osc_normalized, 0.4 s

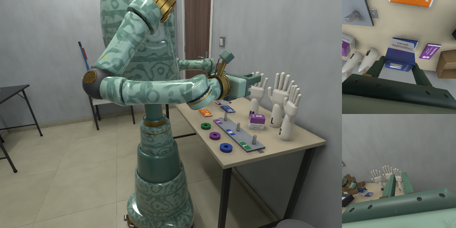R 286 -416 378, 94 33 1, 33 -94 1, 20. L 464 138 138, 51 -4 -86, 8 100 0, 72. Base. Camera -46 -908 525, 14 89 -43, 98 -17 -5

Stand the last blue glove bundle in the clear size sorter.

[0.000, 0.000, 0.000, 0.000, 0.000, 0.000, 0.64, -0.320, 0.629, 0.197, -0.014, 0.001, 0.821, -0.28, 0.000, 0.000, 0.000]
